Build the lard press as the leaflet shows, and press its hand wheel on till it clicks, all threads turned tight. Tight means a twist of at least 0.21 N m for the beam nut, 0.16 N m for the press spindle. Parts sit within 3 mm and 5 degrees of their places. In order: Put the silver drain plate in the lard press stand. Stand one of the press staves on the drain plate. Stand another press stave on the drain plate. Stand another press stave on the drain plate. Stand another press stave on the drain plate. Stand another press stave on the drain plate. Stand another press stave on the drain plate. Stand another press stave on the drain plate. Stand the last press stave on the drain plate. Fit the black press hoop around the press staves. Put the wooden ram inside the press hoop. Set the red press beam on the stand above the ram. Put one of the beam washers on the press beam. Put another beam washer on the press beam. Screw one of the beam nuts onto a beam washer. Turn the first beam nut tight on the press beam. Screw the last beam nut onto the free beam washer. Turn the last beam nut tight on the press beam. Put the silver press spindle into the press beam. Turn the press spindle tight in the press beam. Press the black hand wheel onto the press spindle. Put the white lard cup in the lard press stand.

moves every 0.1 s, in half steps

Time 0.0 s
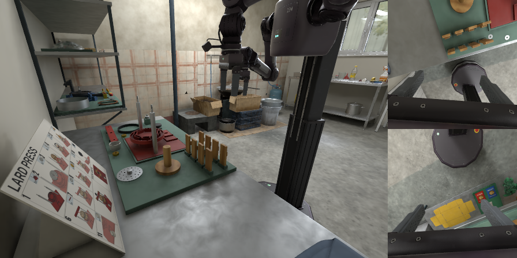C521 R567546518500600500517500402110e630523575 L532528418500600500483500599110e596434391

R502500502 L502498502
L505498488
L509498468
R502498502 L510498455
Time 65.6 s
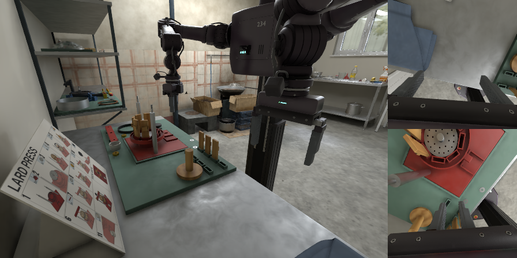C521 R479556455499600501540500592024e464460524 L548548341500600500434500575110e616455359

R609526437498544500500e497516392
R609528437498542500500e505524388
R607532435500542498500e513532385
R605538437500542498500e525540383
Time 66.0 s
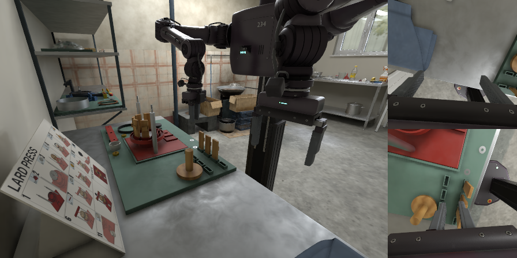C521 R503564440500600501567500574024e465465500 L548548341500600500434500575110e617455359

R603546439498540500500e535546388
R596550444498538500500
R574554459500530500500
R549550474498520500500
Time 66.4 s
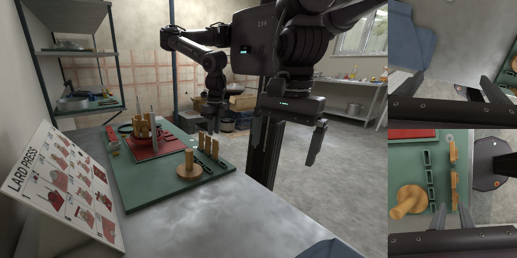C521 R522575429499600501584500555024e474476478 L549548340500600500434500575110e617455359

R522530491
R504508502
R498498504500500498500
R500498504
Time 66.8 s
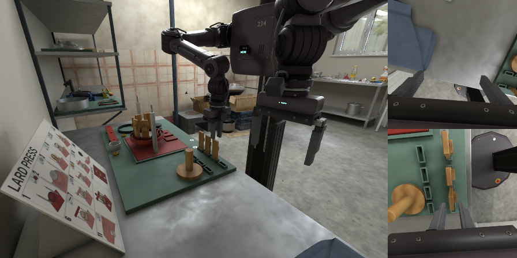C521 R523578428500600500585500553024e475479475 L548548341500600500434500575110e616455359

hold
R500502502
R498516500498500500500
R498530502
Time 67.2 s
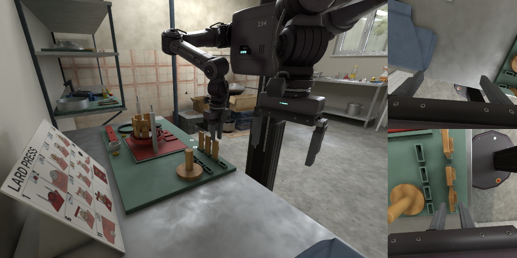C521 R523580428500600500585500553024e476480475 L549548340500600500434500575110e617455359

R498536504
R498534502498500500476
R500518502
hold
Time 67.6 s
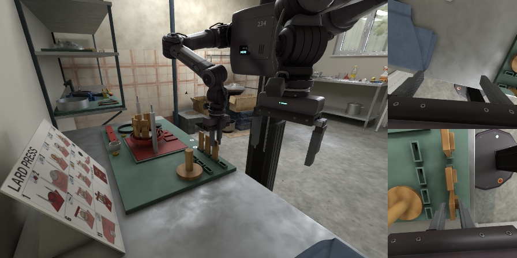C521 R523586428500600499585500553021e476484475 L548548341500600500434500575110e616455359

hold
R500500504
hold
R500496502
R500480502e500486496
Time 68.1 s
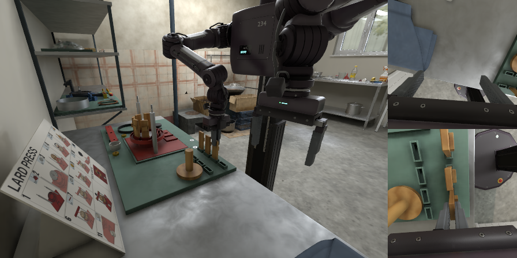C521 R523586428500600499585500553009e476484475 L549548341500600500434500575110e616455359

R500458502e496472498
R496434502e492464504
R486416503e488450511
R462408500502498500500e487420517 Le492498500
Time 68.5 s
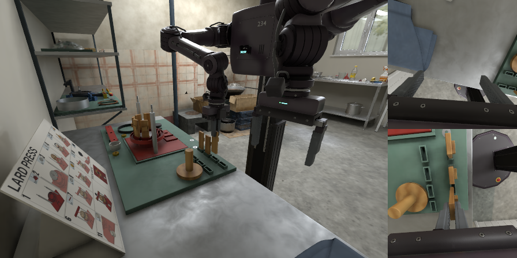C521 R522572428500600499585501553009e474475477 L549548340500600500434500575110e616455359

R438410497502494500500e487404527
R418422498500490500500e486414541
R402436500500490500500e484436551
R392452509500490500500
